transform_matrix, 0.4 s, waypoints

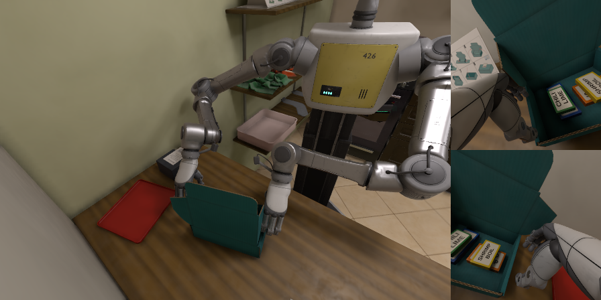R 559 -425 971, -1 17 -99, 100 -9 -3, 60, tips 13 16 134, 25 92 135, 7 91 135, -11 94 131. L 543 -161 952, -3 -12 -99, -98 -19 5, 70, tips 12 -8 134, 25 -94 135, 7 -94 135, -11 -94 131. Base. Camera 963 -84 1599, -69 -35 -63, -40 91 -7
right matrix: 0.096 0.995 -0.014 0.559 0.981 -0.092 0.171 -0.425 0.169 -0.031 -0.985 0.971; gripper: 0.060; thumb: 0.013 0.016 0.134; index: 0.025 0.092 0.135; middle: 0.007 0.091 0.135; ring: -0.011 0.094 0.131
left matrix: 0.194 -0.981 -0.025 0.543 -0.974 -0.190 -0.123 -0.161 0.115 0.049 -0.992 0.952; gripper: 0.070; thumb: 0.012 -0.008 0.134; index: 0.025 -0.094 0.135; middle: 0.007 -0.094 0.135; ring: -0.011 -0.094 0.131
base: 0.000 0.000 0.000

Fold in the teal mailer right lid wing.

right matrix: 0.111 0.992 0.054 0.596 0.888 -0.124 0.442 -0.485 0.446 -0.001 -0.895 1.001; gripper: 0.069; thumb: 0.012 0.008 0.134; index: 0.025 0.094 0.135; middle: 0.007 0.094 0.135
left matrix: 0.192 -0.981 -0.034 0.541 -0.975 -0.186 -0.117 -0.160 0.109 0.056 -0.993 0.934; gripper: 0.069; index: 0.025 -0.094 0.136
